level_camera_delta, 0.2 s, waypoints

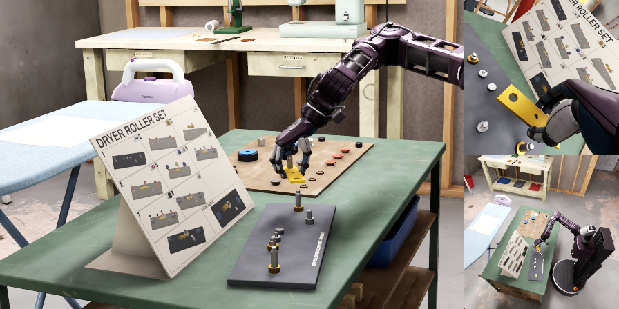R 108 492 1598, 0 100 0, -100 0 -9, 27, tips 12 20 104, 19 59 105, 5 59 105, -9 36 47, -18 35 43. Base. Camera 609, -1 27 96, 100 5 0

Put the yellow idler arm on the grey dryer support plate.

R487507461500510500485t502522493i499488497m499489497r500500500l500500500 B500500500
